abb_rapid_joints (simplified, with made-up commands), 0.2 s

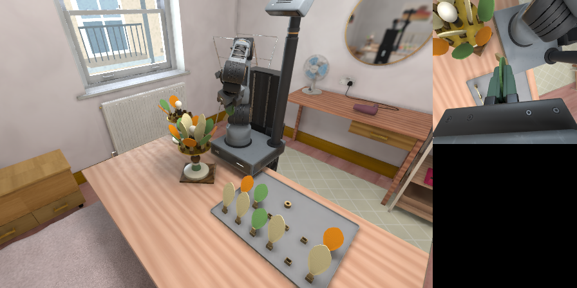R joints -35 -15 115 -9 108 128, 246 95 1222, -29 -38 -88, -96 12 27, 2. Torso joints 533. Base. Camera 859 657 1573, -58 -61 -54, -72 70 -1
MoveAbsJ [-34.7,-14.8,114.9,-8.9,107.5,128.1], v10, fine, tool0;
g_MoveTo 2.1;
Set_torso [533.3];
Set_base [0.0,0.0,0.0];

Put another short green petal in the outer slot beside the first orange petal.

MoveAbsJ [-24.9,-19.4,115.8,-9.5,109.1,126.5], v300, fine, tool0;
g_MoveTo 3.0;
